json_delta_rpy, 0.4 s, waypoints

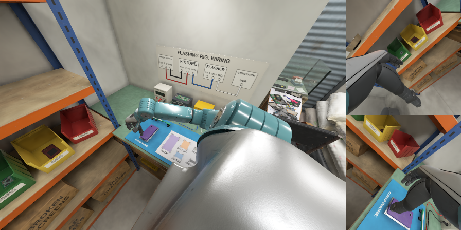R 469 -310 143, 0 0 -100, 100 0 0, 67, tips 15 7 125, 21 88 126, 4 90 125. L 455 150 250, 0 0 -100, -100 0 0, 96, tips 15 12 123, 21 -106 124, 4 -106 125. Base. Head -59 43. Camera 87 -71 644, 37 -62 -69, -86 -52 0

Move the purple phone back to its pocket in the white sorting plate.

{"right": {"position": {"x": 2.1, "y": -87.9, "z": -74.1}, "rotation": {"roll": -0.1, "pitch": -0.2, "yaw": -0.1}, "grip": 0.75, "thumb": {"thumb_x": -0.6, "thumb_y": -4.3, "thumb_z": -1.1}, "index": {"index_x": 0.0, "index_y": 1.7, "index_z": -0.6}}, "left": {"position": {"x": 0.1, "y": 0.0, "z": 0.0}}}
